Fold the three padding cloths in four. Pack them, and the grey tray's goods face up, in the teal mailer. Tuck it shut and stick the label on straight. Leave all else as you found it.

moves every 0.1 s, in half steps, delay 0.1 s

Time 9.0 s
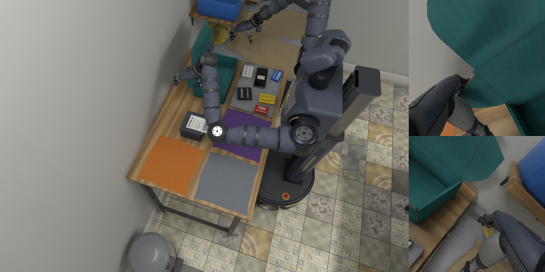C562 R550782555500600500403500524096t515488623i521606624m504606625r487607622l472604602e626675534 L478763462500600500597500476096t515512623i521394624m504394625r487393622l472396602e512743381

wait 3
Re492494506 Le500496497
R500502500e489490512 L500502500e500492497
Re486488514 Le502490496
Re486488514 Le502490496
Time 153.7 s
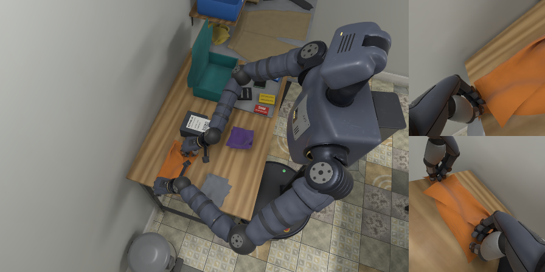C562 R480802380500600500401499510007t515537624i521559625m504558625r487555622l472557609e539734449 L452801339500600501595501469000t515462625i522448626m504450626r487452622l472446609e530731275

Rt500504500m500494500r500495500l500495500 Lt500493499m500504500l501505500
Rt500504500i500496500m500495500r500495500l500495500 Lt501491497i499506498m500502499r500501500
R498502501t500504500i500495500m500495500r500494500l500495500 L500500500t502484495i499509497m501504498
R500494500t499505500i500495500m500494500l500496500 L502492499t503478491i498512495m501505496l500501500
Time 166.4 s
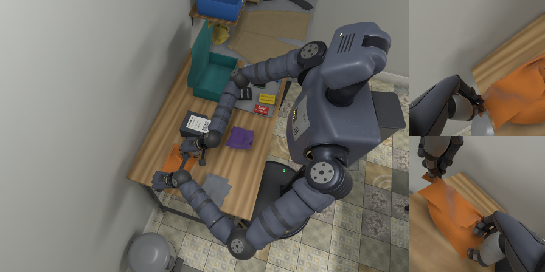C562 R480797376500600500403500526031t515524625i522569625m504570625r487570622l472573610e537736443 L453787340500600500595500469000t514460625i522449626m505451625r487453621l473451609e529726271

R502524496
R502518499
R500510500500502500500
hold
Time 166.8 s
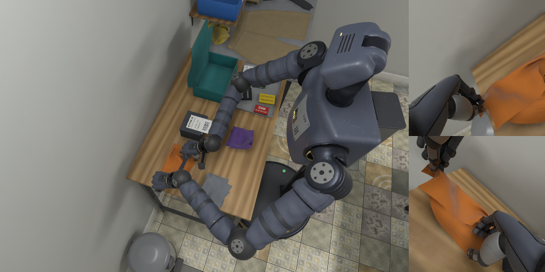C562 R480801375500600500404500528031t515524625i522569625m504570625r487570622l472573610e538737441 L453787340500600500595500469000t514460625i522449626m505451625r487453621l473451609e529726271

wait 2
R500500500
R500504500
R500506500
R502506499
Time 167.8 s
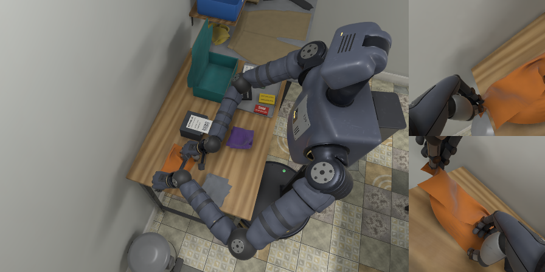C562 R480802375500600500404500528031t514524624i521570625m504570625r487570622l472573610e538738440 L454787340500600500595500469000t514460625i522449626m505451625r487453621l473451609e529726271

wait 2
Rt501505500i500495500m500495500r500495500l500495500
hold
Rt501506500i500495500m500495500r500494500l500495500
Rt500505500i500495500m500495500r500494500l501494500
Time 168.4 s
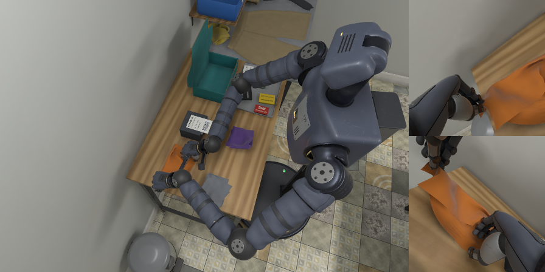C562 R480801375500600500404501528022t515528625i521565625m504564625r487564622l472567610e538738440 L454787340500600500595500469000t514460625i522449626m505451625r487453621l473451609e529726271

Rt500505500i500495500m500495500r500494500l501494500
Rt500505500i500495500m500495500r500494500l500494500
Rt500506500i500495500m500495500r500494500l500494500
Rt500506500i500495500m500495500r500494500l500494500
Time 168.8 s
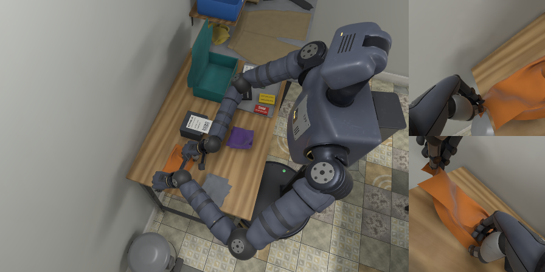C562 R480801375501600500404501528011t515532625i521559626m504558625r487556622l472559610e538738440 L454786340500600500595500469000t514460625i522449626m505451625r487453621l473451609e529726271

Rt500507500i500494500m500495500r500494500l500494500
R500506503t501507500i500494500m500495500r500494500l500494500
Rt501508500i500494500m500495500r500494500l500494500
Rt501508499i500494499m500494500r500495499l500495499
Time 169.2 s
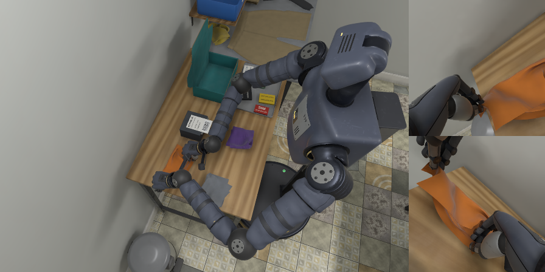C562 R480801375500600500404501528000t515538626i521553626m504552626r487549622l472551610e538738440 L454786340500600500595500469000t514460625i522449626m505451625r487453621l473451609e529726271

R498506501t500509499i500494498m500494500
Rt501509497i500494498m500498499
R500506503t502519493i499489496m500496497
Rt503527489i498484494m501494496
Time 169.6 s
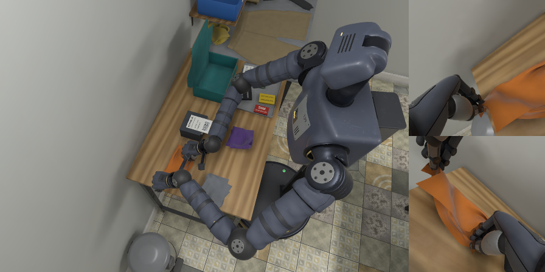C562 R480801375500600500404501528000t514539626i521552626m504550626r487547621l472549609e538738440 L454787340500600500595500469000t514460625i522449626m505451625r487453621l473451609e529726271

Rt504529488i498484493m501493496
hold
R501506502
hold
hold
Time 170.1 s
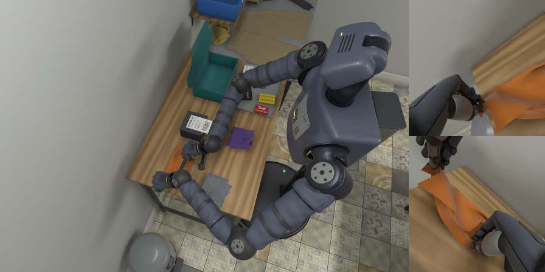C562 R480801375500600500404500528000t512540625i517553626m504551626r487547621l472549609e538738440 L454786340500600500595500469000t514460625i522449626m505451625r487453621l473451609e529726271

hold
hold
R500508503
hold
R501506502
R500506503500500500500
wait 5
R501500504 L498500501500502500500
R501490507500498500500 L501498502500504500500
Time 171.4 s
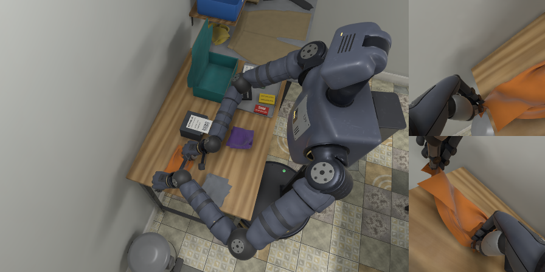C562 R480801375500600500404500528000t512540625i517553626m504551626r487547621l472549609e539738441 L454787340500600500595500469000t514460625i522449626m505451625r487453621l473451609e529726271

R499476511500496500500 L501496502500504500500
R499464514 L503492503500506500500
R500456516500496500500 L504486505500508500500
R499452517503494500500 L504482505500510500500
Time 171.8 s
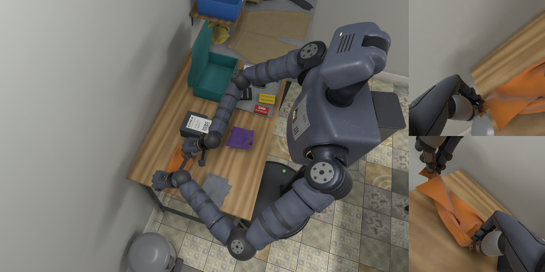C562 R480793379500600500403500525000t512540625i517553626m504551626r487547621l472549609e538735445 L454784341500600500593500464000t514460625i522449626m505451625r487453621l473451609e528725271

R496448517e489474525 L504478505500510500500
R496448517e489474525 L504474505501510502500
R496448517e491476523 L504468505500510500500
R494450518500498500500 L502462506500512500500
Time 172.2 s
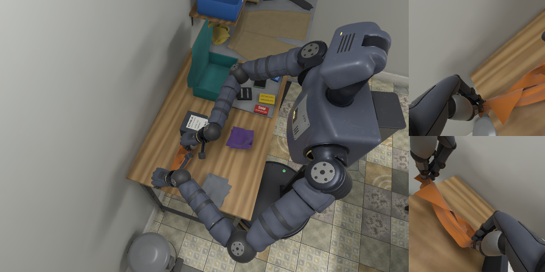C562 R479782382500600501403500524000t512540625i517553626m504551626r487547621l472549609e536730450 L455778342500600500590500457000t514460625i522449626m505451625r487453621l473451609e528722269

R493448516 L504456507500512500500
R494448518 L504456507500510500500e492474491
R494448515 L504454507500510500500
R493448514501498502500 L502454506501510502500
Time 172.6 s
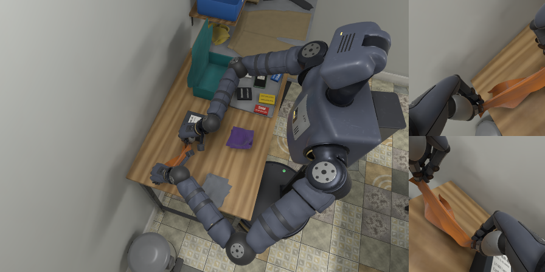C562 R478772385500600500403499523000t512540625i517553626m504551626r487547621l472549609e535726454 L455770343500600500587500450000t514460625i522449626m505451625r487453621l473451609e526717267

R495450512501498504500 L501454504504510505500
R495446512502498509500 L501454504506508508500
R496448511502498512500e493476516 L502452506505506509500
R496448511502500512500e492474515 L502452506505506509500
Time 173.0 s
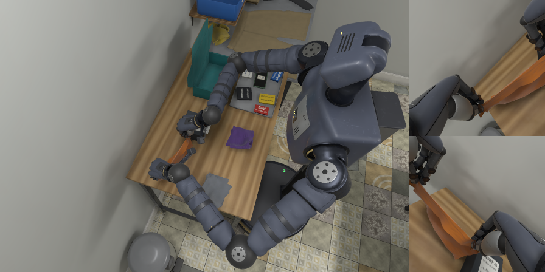C562 R477761388494600502403494521000t512540625i517553626m504551626r487547621l472549609e533721457 L456760344495600503583506445000t514460625i522449626m505451625r487453621l473451609e526714265

R496452511502500509500 L500454506506506508500
R496458508502498509500 L500460506506506508500
R497470505502498506500 L500468503505506506500
R498478504501500504500 L501478502
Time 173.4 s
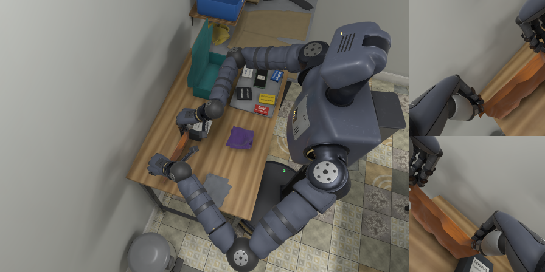C562 R475751390487599503403487520000t512540625i517553626m504551626r487547621l472549609e532717459 L455751346489599508580514442000t514460625i522449626m505451625r487453621l473451609e527712262

hold
L498498501
L498500501
hold
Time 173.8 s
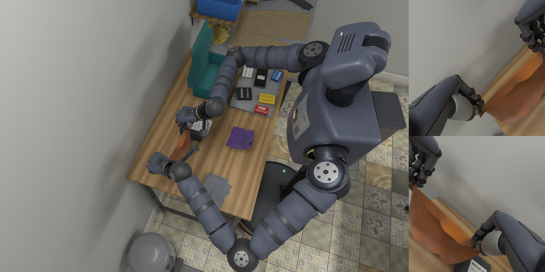C562 R475751390487599503403486521000t512540625i517553626m504551626r487547621l472549609e532717459 L455750346489599508580513442000t514460625i522449626m505451625r487453621l473451609e527711262

L502500499500500503500
hold
L500500500500500500500
hold
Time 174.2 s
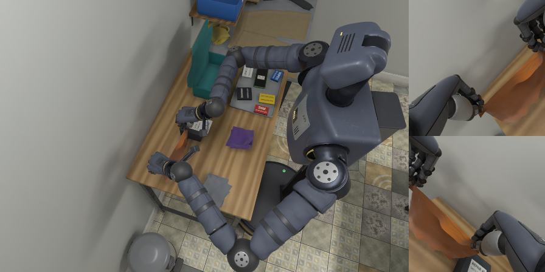C562 R475751390487599503403486521000t512540625i517553626m504551626r487547621l472549609e532717459 L455750346489599508580514442000t514460625i522449626m505451625r487453621l473451609e527711262

hold
hold
hold
hold
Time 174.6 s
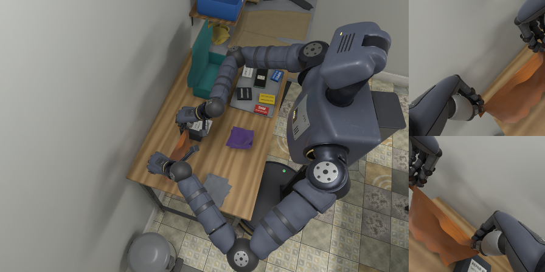C562 R475751390487599503403486521000t512540625i517553626m504551626r487547621l472549609e532717459 L455750346489599508580514442000t514460625i522449626m505451625r487453621l473451609e527711262

hold
hold
hold
hold
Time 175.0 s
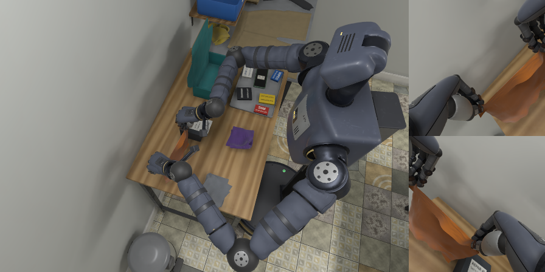C562 R475751390487599503403486521000t512540625i517553626m504551626r487547621l472549609e532717459 L455750346489599508580514442000t514460625i522449626m505451625r487453621l473451609e527711262

hold
hold
hold
hold
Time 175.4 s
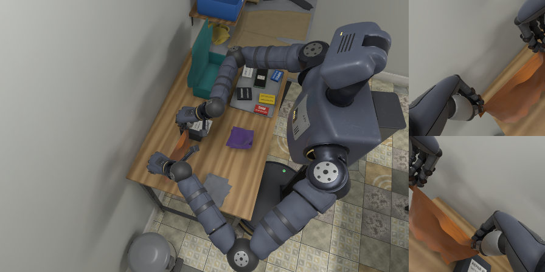C562 R475751390487599503403486521000t512540625i517553626m504551626r487547621l472549609e532717459 L455750346489599508580514442000t514460625i522449626m505451625r487453621l473451609e527711262

hold
hold
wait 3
R506494498 L505494496
R510488494 L511488491498500501500
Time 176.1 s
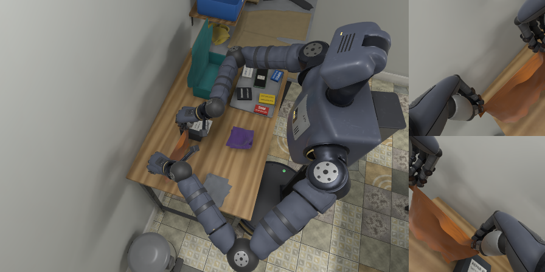C562 R476750390487599503403487521000t512540625i517553626m504551626r487547621l472549609e532717459 L456750346489599508580514442000t514460625i522449626m505451625r487453621l473451609e527711262

R518480487501500502500 L518482487
R523476483503500500500 L524480485498500501500
R529476481 L530480480498500501500
R534480479502500499500 L534482479497500503500
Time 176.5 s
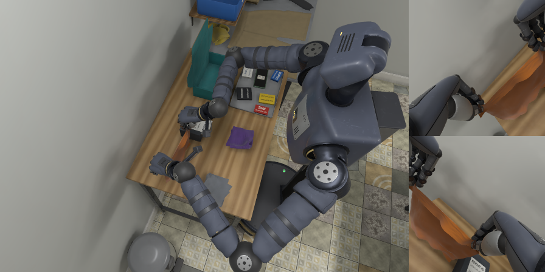C562 R480746386487599504403486521000t512540625i517553626m504551626r487547621l472549609e531716457 L460746342487599507580514442000t514460625i522449626m505451625r487453621l473451609e530709258

R539486480504500499500 L537488479
R543492479e490498482 L542494478
R547498478 L546500477e531484466
R547502478 L547504478
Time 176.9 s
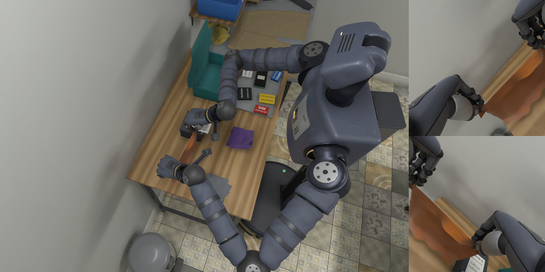C562 R488744383487599506403486520000t512540625i517553626m504551626r487547621l472549609e529716453 L468744338486599506580515442000t514460625i522449626m505451625r487453621l473451609e536707251

R535508486 L535506486
R518514493499500498500 L518512493499500498500
R497526503499500496500 L494526502497500497500
R481540511498500494500 L481540508496500495500
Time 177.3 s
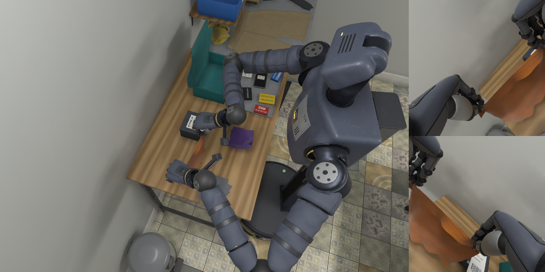C562 R494746379487599505403486520000t512540625i517553626m504551626r487547621l472549609e529719451 L474746335487599506580514442000t514460625i522449626m505451625r487453621l473451609e539707249

R472544513498500494500 L473544512498500494500
R472542513 L472542513
R470536515497498497500 L471536512497500497500
R469532516497498497500 L469532513497500497500
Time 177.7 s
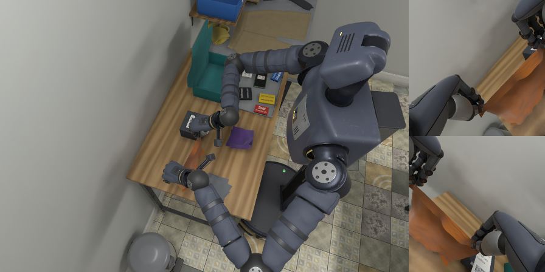C562 R489755382491599505403490521000t512540625i517553626m504551626r487547621l472549609e532722454 L468755338490599504580510441000t514460625i522449626m505451625r487453621l473451609e535711254

R465530517497500497500e506498513 L466528516499500496500
R465530517499500496500e503496510 L465528517
R465528517499500496500e505500509 L465528514497500497500
R465530517497500497500e505502509 L466528513497500497500
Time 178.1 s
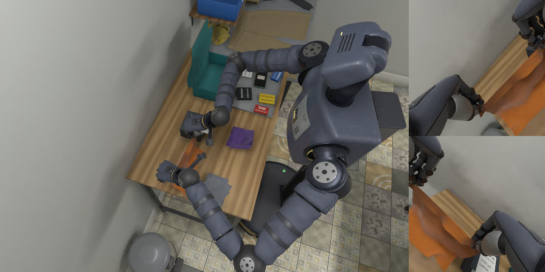C562 R481762386495600503402494520000t512540625i517553626m504551626r487547621l472549609e533722456 L460762342494600502581506441000t514460625i522449626m505451625r487453621l473451609e530714261

R465528517497500497500 L466526516497500497500
R465528517497500497500 L466528516499500496500
R465528517497500497500 L466528516
R465528517499500496500 L466528516497500497500
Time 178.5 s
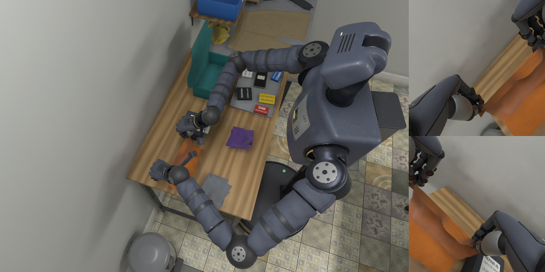C562 R474768389497600501402497520000t512540625i517553626m504551626r487547621l472549609e534722457 L454768344497600501581503441000t514460625i522449626m505451625r487453621l473451609e525716268

R465526517499500496500 L465528514497500497500
R465526517497500497500 L465526514497500497500
R465528517 L466526516
R466526516 L468526514
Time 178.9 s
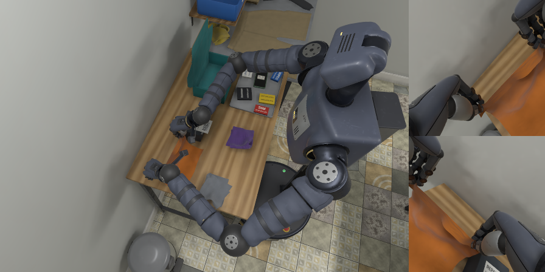C562 R466775393500600500402500521000t512540625i517553626m504551626r487547621l472549609e534723456 L446774348499600500581500441000t514460625i522449626m505451625r487453621l473451609e521718277

R470524515 L471524512
R475520511 L472520510
R481516508 L479514510
R487510506 L487510506
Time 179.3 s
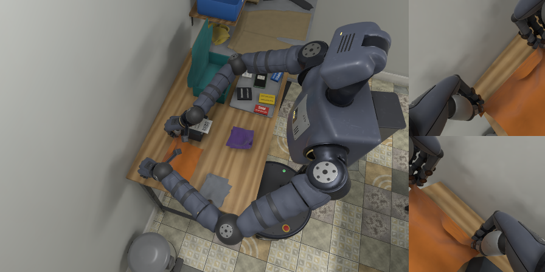C562 R461779395500600500402500520000t512540625i517553626m504551626r487547621l472549609e534724455 L440779351499600499581500441000t514460625i522449626m505451625r487453621l473451609e518719284

R494504505 L494504502
hold
hold
hold
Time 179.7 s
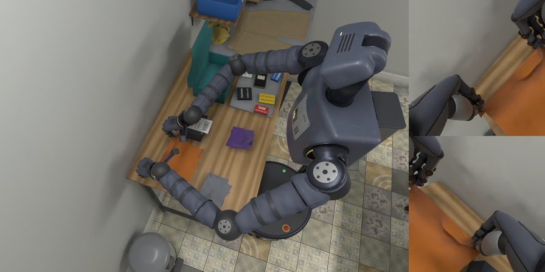C562 R459780396500600500402500520000t512540625i517553626m504551626r487547621l472549609e534724455 L439780351499600500581501441000t514460625i522449626m505451625r487453621l473451609e518720285

R503506500 L503506500
R506512500e501500502 L506512500502500499500
R512518498e503502503 L512518498
R516520497 L516520497
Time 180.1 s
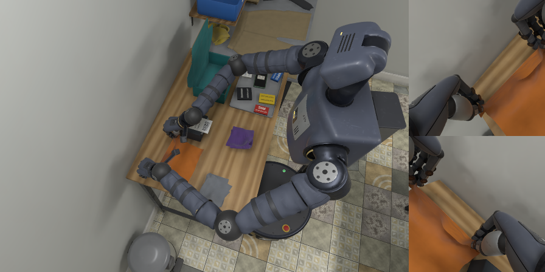C562 R461782395500600500402500521000t512540625i517553626m504551626r487547621l472549609e534724455 L441783351500600500581500441000t514460625i522449626m505451625r487453621l473451609e519721284

R523520493 L523518496
R528514492501498502500 L528514492501500502500e513504476
R532510488503494503500 L532512486503500503500
R534510484501494504500 L535510483
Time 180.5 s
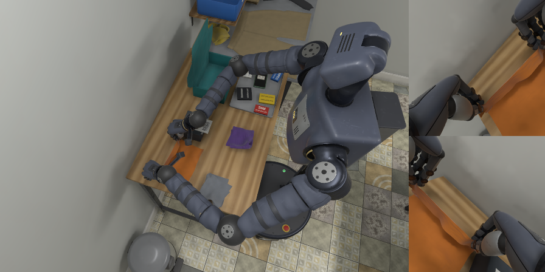C562 R467786393498600501402498518000t512540625i517553626m504551626r487547621l472549609e536727456 L447786349498600501581502441000t514460625i522449626m505451625r487453621l473451609e522722279

R535510483501494504500 L535510483503500503500
R535510483503494503500 L534510484501500504500
R534512484501494502500 L534512484
R532514486501494502500 L532514486501500502500
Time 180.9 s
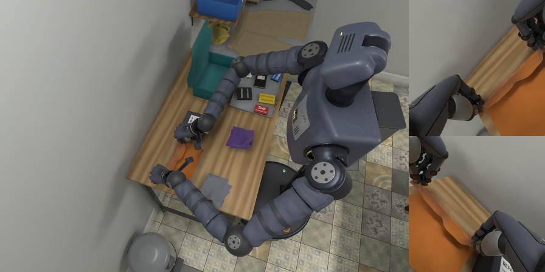C562 R473788390496600502401496514000t512540625i517553626m504551626r487547621l472549609e539730456 L453788346496600502581504441000t514460625i522449626m505451625r487453621l473451609e527724272

R532516488503492503500 L532518486503500503500
R531518487503492503500e508508504 L531518487
R529520488500494503500e507508502 L530520485500500503500
R528520487500496503500 L528520487500500503500
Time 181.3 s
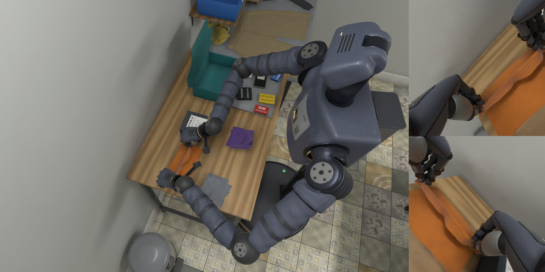C562 R480792387493600503401493509000t512540625i517553626m504551626r487547621l472549609e541732457 L461792343494600503581507441000t514460625i522449626m505451625r487453621l473451609e532727267

R528524490501496502500 L527522488501500502500
R527526488501496502500 L524524488501500502500
R522524489501496502500 L521524490
R519522492 L518522493
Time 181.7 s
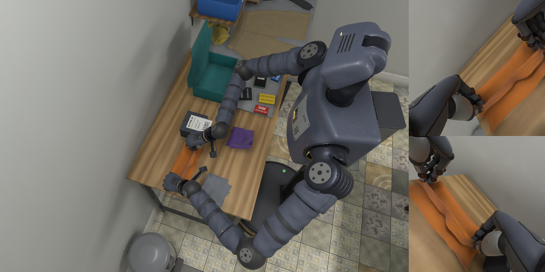C562 R485797384492600504401492506000t512540625i517553626m504551626r487547621l472549609e543735456 L465797341493600504581508441000t514460625i522449626m505451625r487453621l473451609e537729265

R513516497500498500500 L513518494501500502500
R509512498500498500500 L509514495
R504508499 L506508498
hold
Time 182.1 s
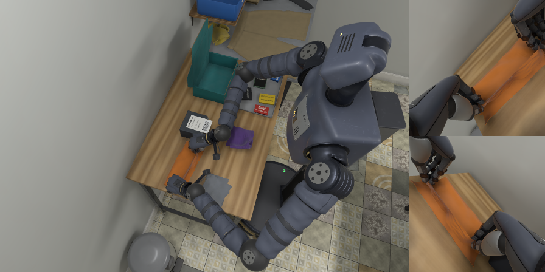C562 R487799384492600504400492505000t512540625i517553626m504551626r487547621l472549609e544737455 L467799340492600504581509441000t514460625i522449626m505451625r487453621l473451609e539730264

hold
hold
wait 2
R503502500t505526490i503484494m500493497r500501501l500501501 L502502499t503480493i498511496m500504498r500499500l500499500
R503504500t504512495i503493498m500503499r499509502l498508502 L502504499t502492497i499500500m499495500r499491501l497492501
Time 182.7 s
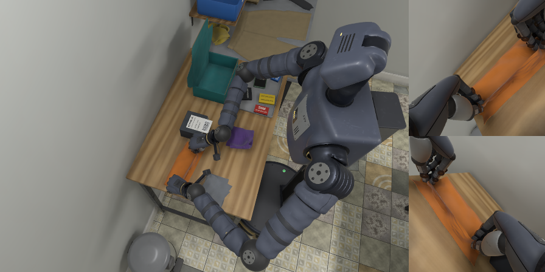C562 R487800384492600503400492505000t513540625i519553626m504551626r487547621l472550609e544737455 L467800340492600504581509441000t514460625i522449626m504451625r487453621l473451609e539730264

R503504500t502490499i502513501m500514500r499521501l499519502 L502504499t501511499i499486501m499482501r498476503l498480501
Rt502479500i499522499m500526501r499528501l501525500 L502502499t501522500i500478500m500479501r499476500l499476500
Rt502475500i500521499m500519500r500519500 Lt501524500i500480499m501485499r501485499l501484499
R500500500t500485500m500510499r502508499l502509498 L501500502t500514500i500487499m500489499r502492498l501492499
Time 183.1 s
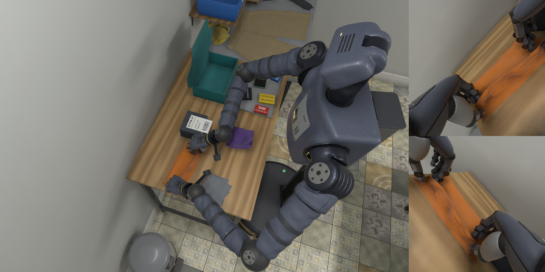C562 R487800384492600504400492505038t516521625i521573626m504574626r486575623l472575610e545737455 L467800339492600504581509441036t515480625i521428626m504430625r487428622l471427610e539731264

Rm500502499r502502498l501504499 Lt500504499i500495499l502495499
Rr501501499 Lm500496500
hold
Lr500499500
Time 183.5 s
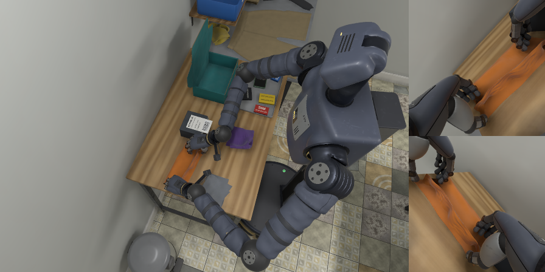C562 R487800384492600504400492505042t515518624i521575626m504575625r488576622l473578609e545737455 L467800340492600504581509441042t515481624i521425625m504425625r488424621l473422609e539731264

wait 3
R502488499 L500488500
R502474499 L500476500
R500458500e489482509 L500460500
R501448502e486478512 L500454500499502498500
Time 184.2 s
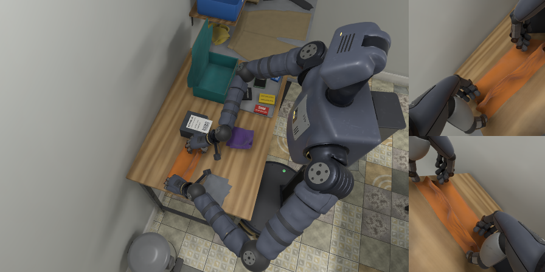C562 R488795384492600503400492505042t515518624i521575626m504575625r488576622l473578609e543735456 L467796340492600504581509441042t515481624i521425625m504425625r488424621l473422609e539729262

R501448502500498500500e488478510 L501458502499508498500
R501454502 L500468500499516498500
R501458504500496497500 L500476503499522498500
R502462506499496496500 L498480504497526497500
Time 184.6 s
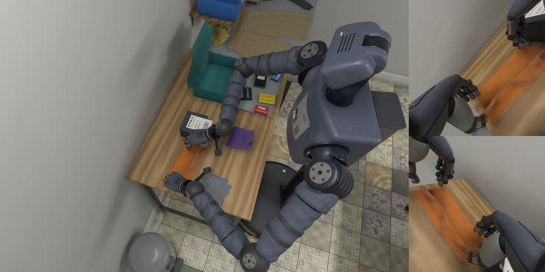C562 R488785384492600503400492503042t515518624i521575626m504575625r488576622l473578609e542731459 L468788340493600504574508433042t515481624i521425625m504425625r488424621l473422609e536723260

R506464508499496496500 L498484507497526497500
R508464509497494497500 L496484508497526497500e476470502
R510468512499494496500 L498484510497528497500
R513472515499496496500 L499486511497528497500
